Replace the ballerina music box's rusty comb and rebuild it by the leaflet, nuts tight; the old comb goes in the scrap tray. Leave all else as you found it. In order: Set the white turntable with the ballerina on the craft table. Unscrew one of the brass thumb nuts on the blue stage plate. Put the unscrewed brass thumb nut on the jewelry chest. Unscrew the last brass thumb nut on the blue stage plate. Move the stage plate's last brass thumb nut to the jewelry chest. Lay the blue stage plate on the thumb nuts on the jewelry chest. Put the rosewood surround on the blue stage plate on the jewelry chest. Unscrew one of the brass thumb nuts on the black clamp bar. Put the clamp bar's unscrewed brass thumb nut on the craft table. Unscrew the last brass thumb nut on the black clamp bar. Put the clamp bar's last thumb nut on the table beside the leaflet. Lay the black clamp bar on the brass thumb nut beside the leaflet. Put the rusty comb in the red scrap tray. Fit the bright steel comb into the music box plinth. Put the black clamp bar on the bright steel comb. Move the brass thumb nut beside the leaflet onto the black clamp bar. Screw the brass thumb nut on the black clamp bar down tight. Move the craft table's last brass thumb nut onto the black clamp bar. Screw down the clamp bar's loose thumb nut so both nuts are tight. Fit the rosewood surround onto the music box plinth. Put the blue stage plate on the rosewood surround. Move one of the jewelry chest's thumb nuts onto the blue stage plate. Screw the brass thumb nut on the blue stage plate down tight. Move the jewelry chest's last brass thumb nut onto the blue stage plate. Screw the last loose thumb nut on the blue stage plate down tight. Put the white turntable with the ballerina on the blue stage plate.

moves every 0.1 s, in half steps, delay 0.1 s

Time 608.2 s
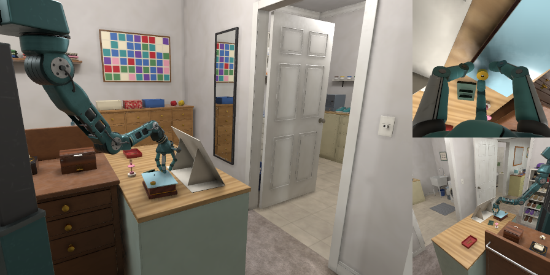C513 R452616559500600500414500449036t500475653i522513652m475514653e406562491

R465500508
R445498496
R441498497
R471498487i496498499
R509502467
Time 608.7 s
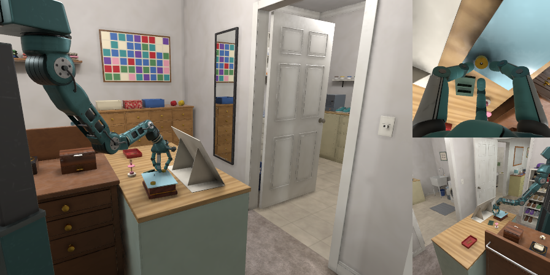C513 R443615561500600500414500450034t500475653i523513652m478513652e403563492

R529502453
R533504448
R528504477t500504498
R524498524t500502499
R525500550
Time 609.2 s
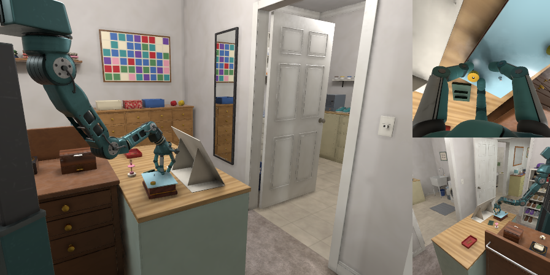C513 R450616554500600500414500450034t500475652i521512652m478513652e404566486

R526500554
R501502533
R468502508
R446498497
R438498496
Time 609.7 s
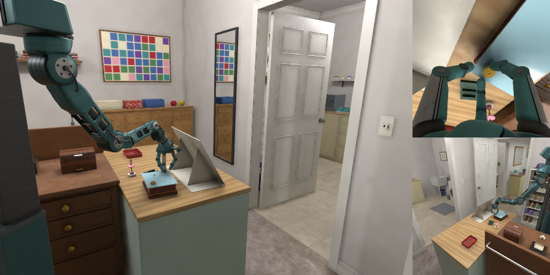C513 R449616562500600499414500450036t500475652i525514653m478513652e406561493

R470498486
R509502467
R530502455
R533506448
R528508477
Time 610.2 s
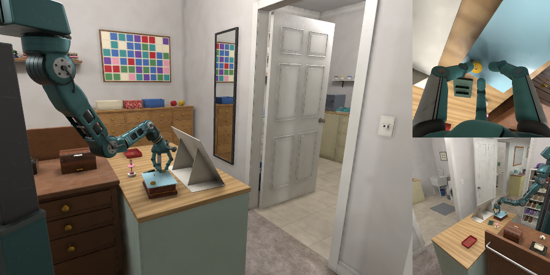C513 R446615556501600501414501449033t500475652i522512652m478513652e403565488

R526502523
R525500550
R526500554
R501502533
R468500508
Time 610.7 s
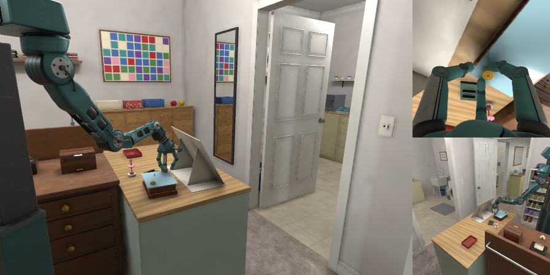C513 R452616562500600499414500450034t500475652i522512652m477513653e407560493

R445498496
R441498497
R470500486
R506504467
R529502453
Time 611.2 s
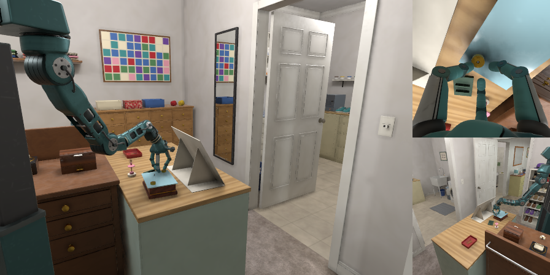C513 R443615560500600501414501450034t500474652i522513652m478513652e402563491

R534506447
R528506477
R524500524
R525498550
R526500554
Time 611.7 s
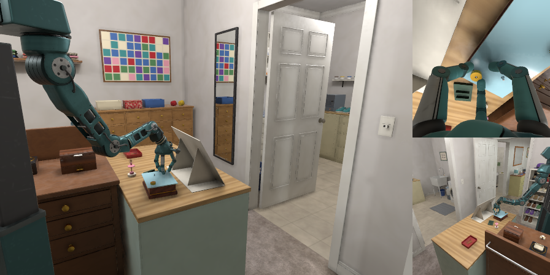C513 R450616556499600500414499450036t500475652i522512652m475514653e405564488

R501502533
R468502508
R445498496
R439498495
R470498486
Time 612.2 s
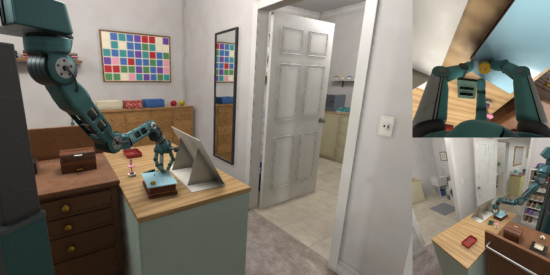C513 R446616561500600500414500450035t500475652i524514653m478513652e404562493

R508502468
R530504455
R533506448
R528508477
R526504523t500499501
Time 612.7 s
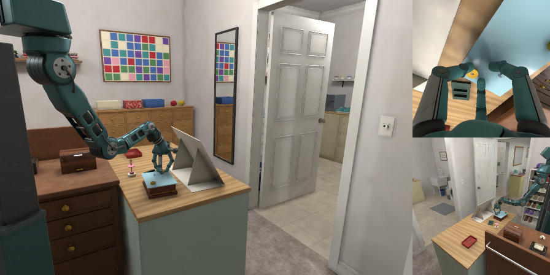C513 R448616553500600500414500450033t500475652i522512652m478513652e403566486

R525500550
R524500552m502499500
R501502533
R468500508
R446498497
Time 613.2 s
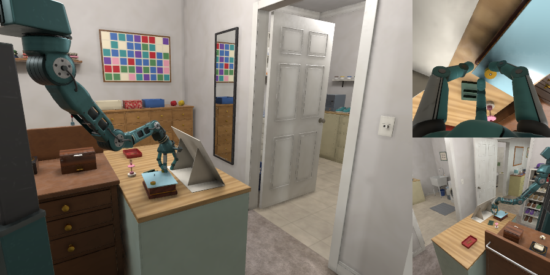C513 R451616562500600499414500450035t500474653i523513653m478513653e407560494

R438498499
R457498504
R483502504
hold
hold
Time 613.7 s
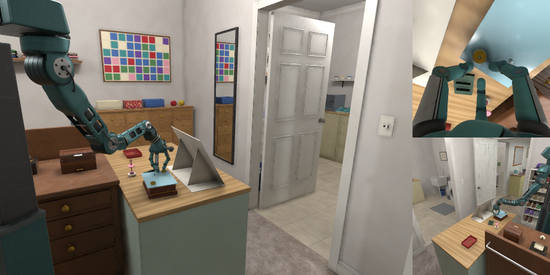C513 R441616562500600500414500450034t500474653i522512652m478513653e402563492

R503500497
hold
R505498491
R517500473
R527502457
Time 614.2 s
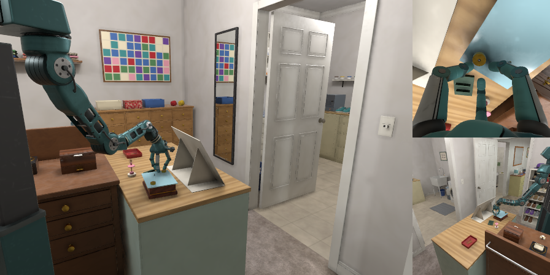C513 R443616560500600500414500450034t500474653i522512652m478513653e402563492

R531502446
R527504460t500504499
R524502504
R526500541t500501499
R528500554
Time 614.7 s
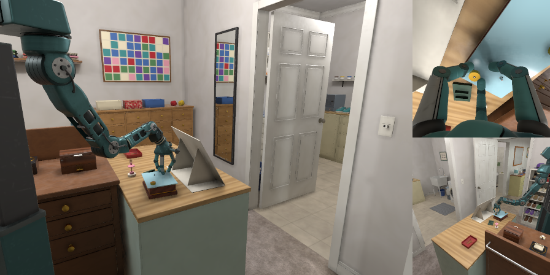C513 R450616555499600500414499450035t500475653i522512652m476514653e404565487

R516500541
R481502518m503498499
R452500501
R439498498i499500500
R452498492i496498499m499500500
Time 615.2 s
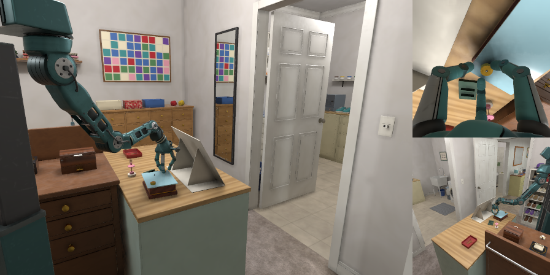C513 R447616561500600500414499450036t500475652i525514653m478512653e405561493

R493500475
R523502458
R534504447
R525508464t500499501
R510508512
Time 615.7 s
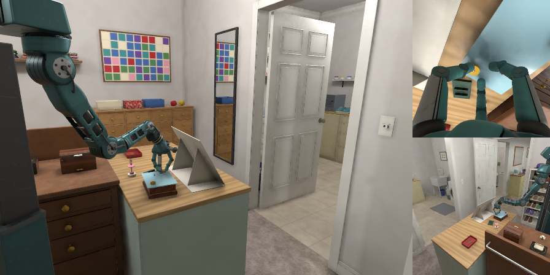C513 R447616554500600500414500450034t500475652i522513653m478513653e403566486

R503500542500482500500
R498502530499450498500
R499502508500446500500
R500502497501472502500
hold
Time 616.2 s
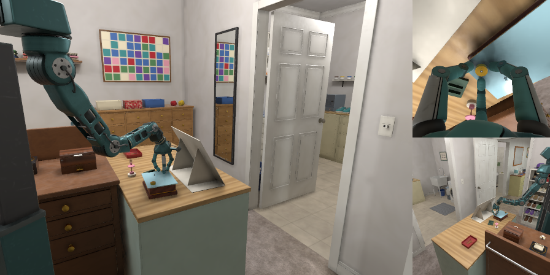C513 R448616559500600499431500427034t500474652i522513653m478513653e405564488

R500502497500500500500
hold
hold
hold
hold
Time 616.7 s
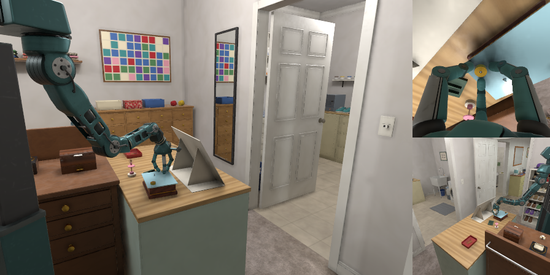C513 R448617559500600499432500427034t500474652i522513653m478513653e405564488

hold
R502498499
hold
R500500500
hold
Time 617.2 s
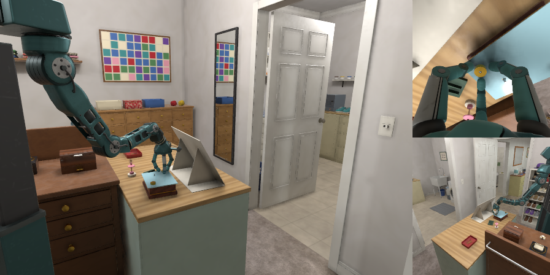C513 R448617558500600500432500427034t500474652i522513653m478513653e405564488

hold
R503500500
hold
hold
hold
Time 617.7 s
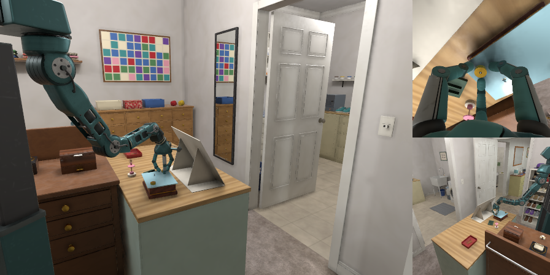C513 R448617558500600500432500427034t500474652i522513653m478513653e405564488

hold
hold
R500500503
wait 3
Rt500505500i495497500m505497500
hold
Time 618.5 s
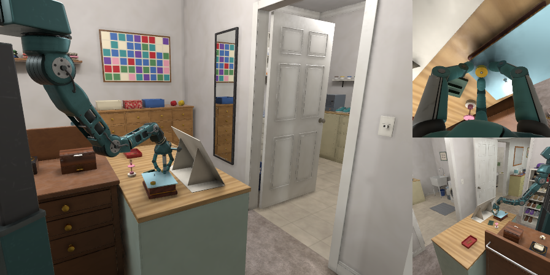C513 R448617559500600500432500427034t500475652i522513653m478513653e405564488

Rt500505500i495497500m505497500
Rt500505500i495497500m505497500
Rt500505500i499499500m505497500
Rt500505500m505497500
Rt500503498i494497497m505497497
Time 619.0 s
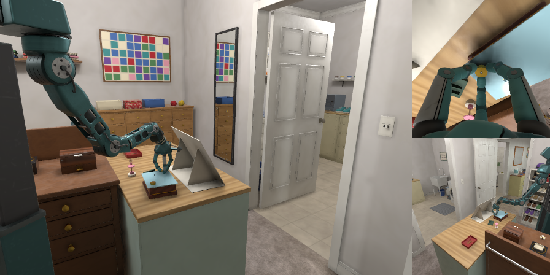C513 R448617559500600500432500427021t500482653i517510653m484509654e405564488

Rt500506496i488493494m509495494
Rt500507496i487493494m510494494
hold
Ri489494495
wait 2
R500498500500532500500
R500498500500564500500
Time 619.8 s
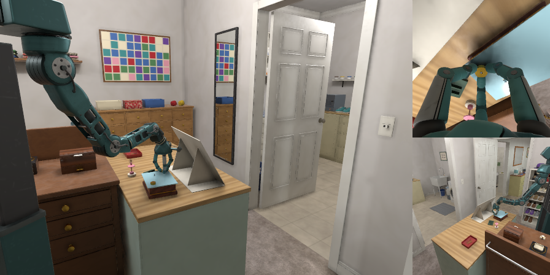C513 R448617559500600499432500427019t500482652i516509653m485509652e405564488

R498500501500576500500
R498500501500576500500
R501498502499576498500i490494495
R501498502499576498500t500509496i489494495m510494495
R501500502499578498500t500510496i488493494m512493494
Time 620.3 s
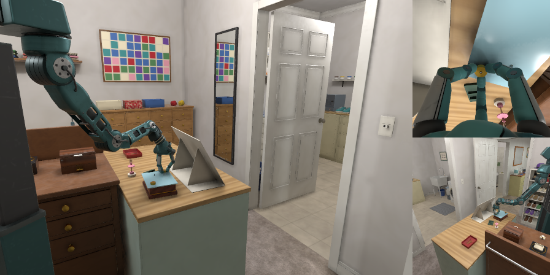C513 R448617559499600500401499483019t500482652i515509652m485509652e405560495

R501500502500578500500t500511495i487492493m513493493
R500498500500576500500i487492493
R502498499500574500500i487492493
R499500498500564500500i486491493
R499498498500550500500
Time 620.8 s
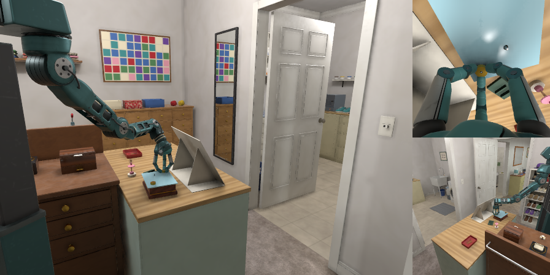C513 R448617559500600500414500551018t500482652i516509653m486508652e408548508

R497498500498542501500
R497500500498536501500
R500500500502486499500
Ri487491492
hold
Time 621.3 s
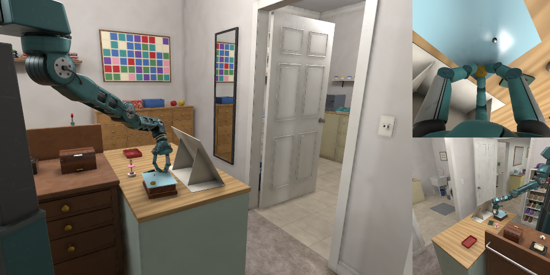C513 R448617559500600500431500573018t500482652i515509653m485509652e412537515

R501500502
Ri488492493
Rt500506497i493495496m508495496
Rt500501500i499499500m501500500
Rt500499500i501500500m499500500
Rt500499500m499501500
Rt500498499i501501499m498501499
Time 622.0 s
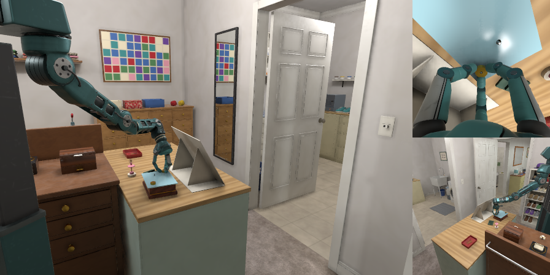C513 R448617559501600501426500567022t500480653i517510653m483510653e410543511

Rt500498500i502501500m497501500
Rt500494500i506503499m495503500
Rt500496500
Rt500497500
Ri501501500
hold
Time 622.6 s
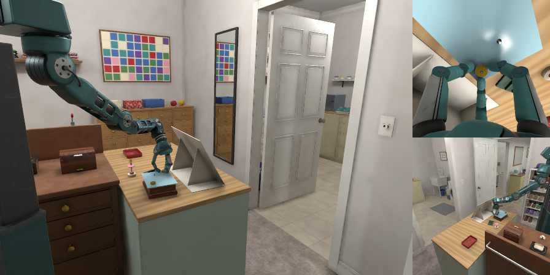C513 R448617559501600501426500567033t500475652i522513652m479512652e410543511

hold
R500472500t500494500i504502500m495503500
R497444500500498500500t500489500i509505500m490506500
R485428507500486500500t500487500i511506500m489506500
R469428512498474501500
R452452521498460501500t500496500
